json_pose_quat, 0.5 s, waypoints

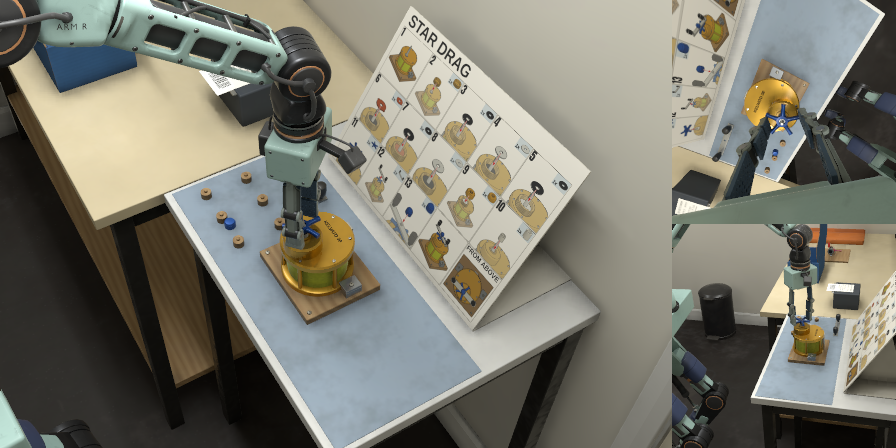R 550 -6 929, 1 0 -100, -80 -60 0, 50. Base. Camera 116 -679 1857, 38 52 -76, 81 -58 1
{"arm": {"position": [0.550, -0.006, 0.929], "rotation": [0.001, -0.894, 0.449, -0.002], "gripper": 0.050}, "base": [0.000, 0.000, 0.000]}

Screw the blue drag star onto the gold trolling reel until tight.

{"arm": {"position": [0.549, -0.003, 0.929], "rotation": [-0.001, -0.502, 0.865, -0.002], "gripper": 0.044}}
